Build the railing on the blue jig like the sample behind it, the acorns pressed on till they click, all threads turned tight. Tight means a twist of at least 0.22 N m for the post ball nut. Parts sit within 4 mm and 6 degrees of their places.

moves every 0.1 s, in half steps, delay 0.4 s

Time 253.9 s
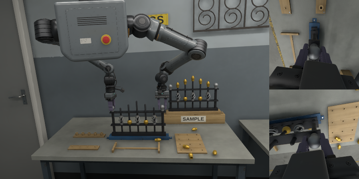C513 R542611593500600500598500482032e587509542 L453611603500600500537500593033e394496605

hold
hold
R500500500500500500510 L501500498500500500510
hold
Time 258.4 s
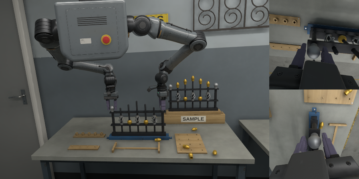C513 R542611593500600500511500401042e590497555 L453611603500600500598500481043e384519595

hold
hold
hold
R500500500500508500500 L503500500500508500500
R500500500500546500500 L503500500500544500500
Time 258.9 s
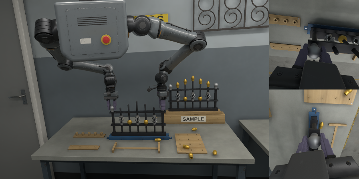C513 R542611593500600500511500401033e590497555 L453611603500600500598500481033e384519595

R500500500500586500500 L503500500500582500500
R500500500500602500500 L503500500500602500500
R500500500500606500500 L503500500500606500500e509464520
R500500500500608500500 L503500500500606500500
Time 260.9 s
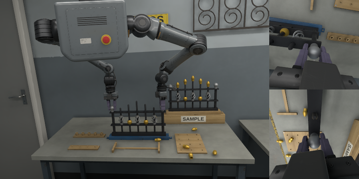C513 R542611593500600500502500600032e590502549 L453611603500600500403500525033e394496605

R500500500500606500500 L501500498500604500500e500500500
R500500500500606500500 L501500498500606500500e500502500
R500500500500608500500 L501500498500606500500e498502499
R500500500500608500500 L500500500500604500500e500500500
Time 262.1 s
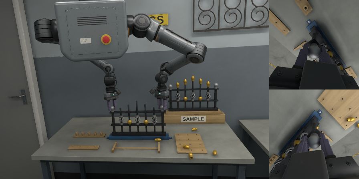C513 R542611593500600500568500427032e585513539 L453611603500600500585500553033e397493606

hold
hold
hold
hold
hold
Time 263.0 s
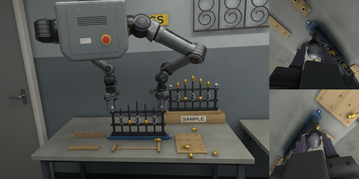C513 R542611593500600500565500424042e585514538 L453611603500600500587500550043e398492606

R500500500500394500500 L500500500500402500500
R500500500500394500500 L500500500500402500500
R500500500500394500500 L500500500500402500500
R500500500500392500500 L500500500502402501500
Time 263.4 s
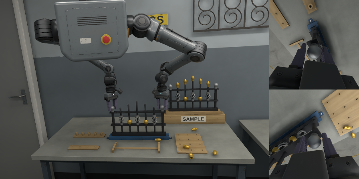C513 R542611592500600500586500450042e586512540 L453611603500600500568500574043e395495605

R500500500500392500500 L500500500500402500500
R500500500500394500500 L500500500500402500500
R500500500500394500500 L500500500500402500500
R501500498500392500500 L503500500500402500500
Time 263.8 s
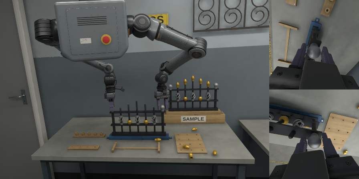C513 R542611593500600500596500528042e588507545 L453611603500600500499500600043e390503603

R502500501500392500500 L500502500500402500500
R500500500500394500500 L500500500500404500500
R500500500500394500500 L500500500500404500500e497518490
R500500500500392500500 L500500500499402502500e501508496
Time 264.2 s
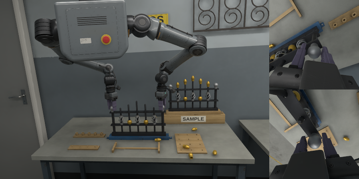C513 R542611593500600500537500593042e589504548 L453611603500600500425500566043e386510600

R500498500500392500500 L500500500500402500500e503498502
R499498502500394500500 L500500500500402500500
R500500500500394500500 L500500500500402500500e501502498
R500500500500392500500 L498500499499402502500e502498501
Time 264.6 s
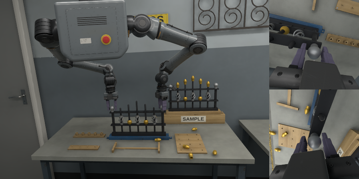C513 R542611593500600500458500591042e590501551 L453611603500600500400500499043e384516596

R500500500500392500500 L502500501500402500500e503496502
R500500500500394500500 L500502500500402500500e502496501
R500500500500394500500 L500500500500402500500e500500500
R500500500500394500500 L500500500500402500500e500502500
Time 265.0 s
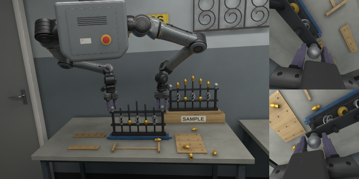C513 R542611592500600500405500532042e590500552 L453611603500600500427500431043e384517596

R498500499500392500500 L498500499500402500500e500504497
R500500500500392500500 L500500500500402500500e502498501
R500500500500394500500 L500500500500402500500e502498501
R500500500499394502500 L500498500500402500500e502498501
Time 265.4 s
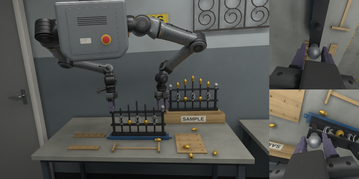C513 R542611593500600500412500453042e590499554 L453611603500600500493500400043e385516596

R500500500499400502500 L500500500498408499500
R500500500500438500500 L500500500498444499500
R500500500500478500500 L498500499500480500500
hold
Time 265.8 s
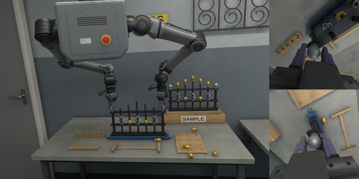C513 R542611593500600500473500404042e590498555 L453611603500600500563500422043e385517596

hold
R500500500500500500480 L501500498500502500480
hold
hold
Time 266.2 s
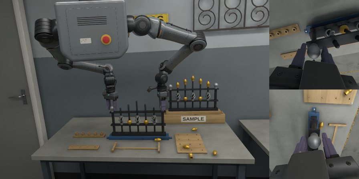C513 R542611593500600500511500401042e590497555 L453611603500600500586500449043e384518595

hold
hold
hold
hold
hold
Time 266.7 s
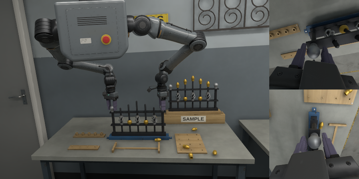C513 R542611593500600500512500401042e590497555 L453611603500600500585500448043e384518595

R500500500500508500500 L503500500500506500500
R500500500500546500500 L503500500500540500500e504484511
R500500500500584500500 L503500500500578500500
R500500500501602498500 L503500500500596500500
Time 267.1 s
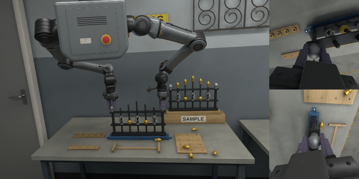C513 R542611592500600500511500401032e590497555 L453611603500600500585500448033e384518595

R500500500501606498500 L503500500500600500500
R500500500500608500500 L503500500500600500500e513464518
R500500500500608500500 L503500500500600500500
R500500500501606498500 L503500500500600500500
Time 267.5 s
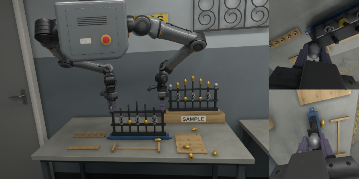C513 R542611593500600500478499402032e590498555 L453611603500600500566500425033e385515597

R500500500501606498500 L503500500500598500500
R500500500501606498500 L503500500500600500500e522464515
R500500500501606498500 L503500500500600500500
R500500500501608498500 L503500500500598500500
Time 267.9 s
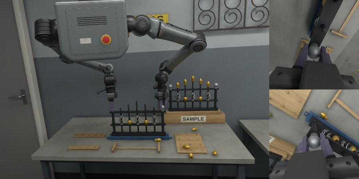C513 R542611593500600499414500448032e590499554 L453611603500600500498500400033e387508601

R500500500500608500500 L501500498500598500500e527462511
R500500500500606500500e497514488 L501500498500600500500e518476506
R500500500500606500500 L501500498500600500500e504496501
R500500500500606500500 L501500498500598500500e504498501
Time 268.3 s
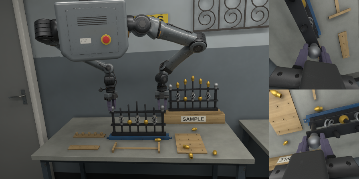C513 R542611593500600500403500526032e590499553 L453611603500600500430500428033e391501604

R500500500500606500500 L501500498500598500500e503500500
R500500500500608500500 L501500498500600500500e498504499
R500500500500608500500 L501500498500600500500e498504499
R500500500500606500500 L501500498500598500500e500500500
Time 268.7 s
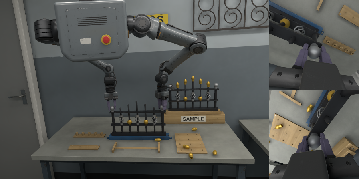C513 R542611593500600500452500588032e590501550 L453611603500600500400500495033e394496605

R500500500500608500500 L501500498500598500500e504496501
R500500500500610500500 L501500498500602500500e503500500
R501500498500610500500 L503500500500604500500e500500500
R501502498500610500500 L503502500500602500500e500498500
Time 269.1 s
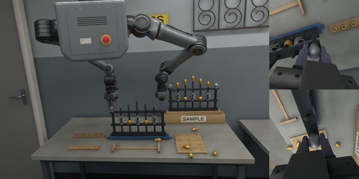C513 R542611593500600500530500595032e589503548 L453611603500600500423500564033e394497605

R500502500499610502500 L501502498498602499500e502496501
R500502500500612500500 L498502499500604500500e497498500
R500502500500612500500 L497500500500602500500e496504499
R500502500500610500500 L499500502500602500500
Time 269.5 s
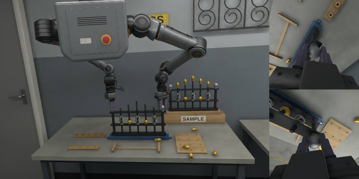C513 R542611593500600500589500546033e588506545 L453611603500600500485500599034e394497605

R500502500500604500500 L500500500500596500500
R498500499500566500500 L500500500500562500500e513486503
R500500500500526500500 L499500502500524500500
hold
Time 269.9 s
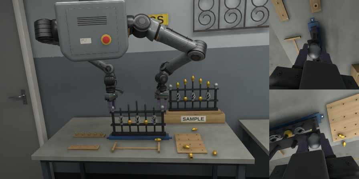C513 R542611593500600500595500467033e587511541 L453611603500600500556500583034e394497605

hold
R502500501500504500511 L500500503500504500511
hold
hold
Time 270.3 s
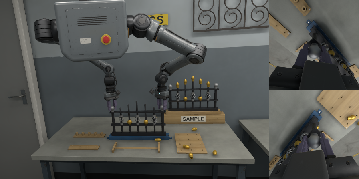C513 R542611592500600500569500427032e585514539 L453611603500600500586500551033e396494606

hold
L500500500
hold
R498498499 L500498500
R498482499 L500486500
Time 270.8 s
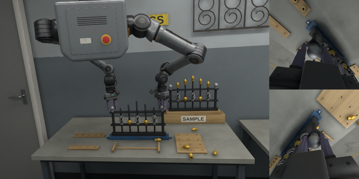C513 R542611592500600500569500427033e585514539 L453611603500600500587500550044e396494606

R500462497 L500474500
R503450487500502503500 L494462501
R506450474502506504500 L488456498
R504470463503512510500e518454455 L474462497502500501500
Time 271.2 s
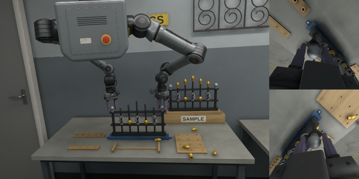C513 R542611592500600500567500426043e585514539 L453611603500600500587500549044e396494606

R501490457503516515500e499484418 L460476499503500502500
R502498453505520517500e483502392 L453482498503500502500
R506512457506524518500e461524375 L443482498505500504500
R506538457506532525500e430552363 L423482497509500505500
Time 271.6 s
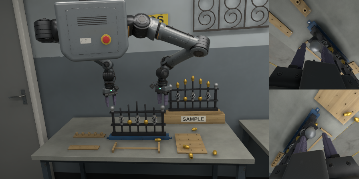C513 R543600589498600501565502424043e589504538 L451602603500600500587500549044e393488607

R504564460506538531500e404572373 L404482498511500506500
R498578473505540535500e403578413 L402484498511500506500
R493582489503540535500e426568462 L403486500511500506500
R493584499500540536500 L402486501508500506500
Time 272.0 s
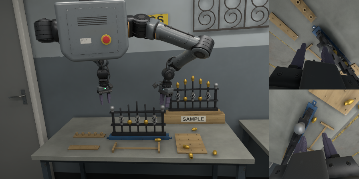C513 R544602579484599506550513415043e586504516 L440598603498600504587500549044e385483608

R493584502497538536500 L406488499508500506500
R493582502494536536500 L417490498509500505500e420500472
R494582501493536538500 L436492497e430506472
R493584502491536537500e479556562 L456494498503500502500e458498482
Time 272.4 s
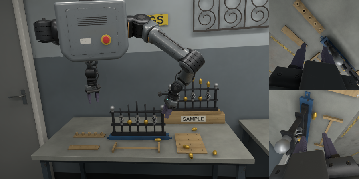C513 R543619574462591517517525405043e567520497 L418594602494599512587499549044e370476607

R493582502491530534500e482546588 L476496501
R494580508492522527500e488536605 L492498504
R491576505491516518500e498534603
R493554502
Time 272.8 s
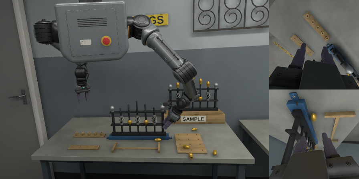C513 R542638575444578527483520404043e560533503 L401592602491598517587500549044e354474601

R496536502
R496518499
hold
hold
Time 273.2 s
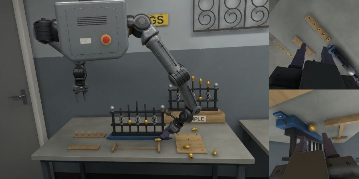C513 R539654576434568532465510407043e558542525 L399592602490598518587500549044e351474600

hold
R496502499501498506487
R492504501500496510500
R482508506500496513500e494506582
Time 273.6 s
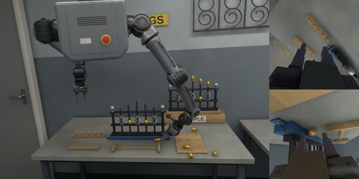C513 R539657576435569531465510407043e556544531 L399592602490598518587500549044e351474600

R489508504498494512500e489504588
R508512503
R512514507500496503500
R499518504501496506500
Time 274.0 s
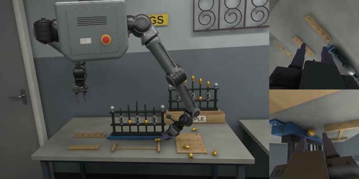C513 R538658576432566531466509406043e556544537 L399592602490598518587500549044e351474600

R491518505
R488516506500498500500
R488514503
R483510502
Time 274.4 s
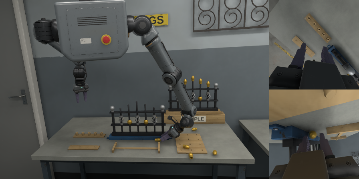C513 R538660578427562528469506405030e553545552 L399592602490598518587500549044e351474600

R482504501
R484502500
R484500500
R484500500
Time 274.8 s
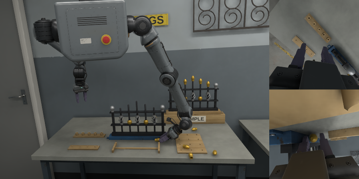C513 R535663579426561527470506405030e549547554 L399592602490598518587500549044e351474600

R486500502
R492500501
hold
hold
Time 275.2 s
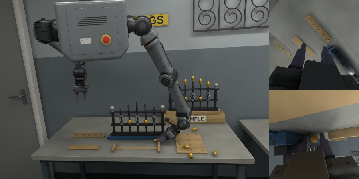C513 R531664579426561527470506405030e548547554 L399592602490598518587500549044e351474600

R494500501500494503500
R490500500502488507500
R488498503502490507500
R487498500500494503500
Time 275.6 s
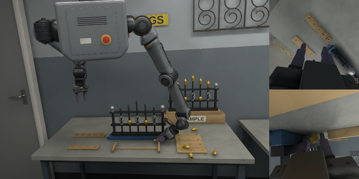C513 R530664580426561527470506405030e548548554 L399592602490598518587500549044e351474600

hold
hold
hold
R500500500
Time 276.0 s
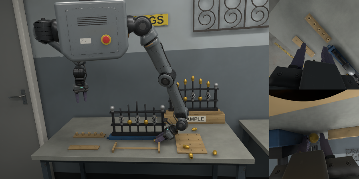C513 R528663580422558523476506403030e547548556 L399592602490598518587500549044e351474600

hold
R500500500500500500469
hold
hold
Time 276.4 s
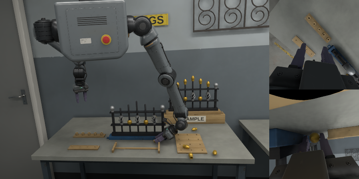C513 R527663580422558523477506403030e547548556 L399592602490598518587500549044e351474600

hold
hold
hold
R501498498
R509490495
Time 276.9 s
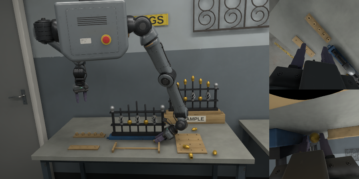C513 R527663580422558523477506403026e547548556 L399592602490598518587500549044e351474600

R522482489
R533472475500498500500
R532468459498494496500e556474452
R519474447496486489500e563468420
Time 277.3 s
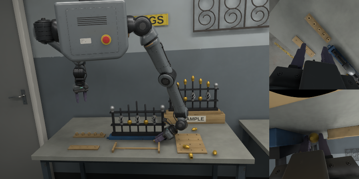C513 R527663579422558522477506403024e547548556 L399592602490598518587500549044e351474600

R506480444495476481500e562462403
R498474460497472475500e559456406
R497464482500470472500e553448427
R494454495502468471500e550446450
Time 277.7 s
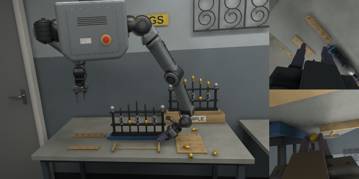C513 R533658574423560521478506403024e556544550 L399592602491598518587500549044e351474600

R489446501504464470500
R489442504505460465500
R491442508509460463500
R492442514512460466500
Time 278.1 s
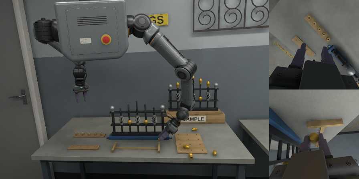C513 R534651565434576502503505400024e568534530 L399592602491598517587500549044e351474600

R493440515515458468500
R495440519518458468500
R495440519521460468500
R492440519524460470500
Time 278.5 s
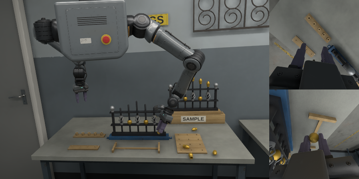C513 R532639566458590491533505406024e578522526 L399592602491598518587500549044e351474600

R493440522526460474500
R494440523527460476500
R492438527530460478500
R489440527532460482500e522450517
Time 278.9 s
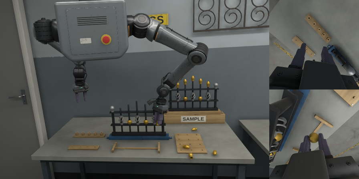C513 R531626570484599495562506422024e584513529 L399592602490598518587500549044e351474600

R490444528532462485500e521448519
R491446531531464486500e515458517
R490448538533462491500e508470509
R493452548533464493500
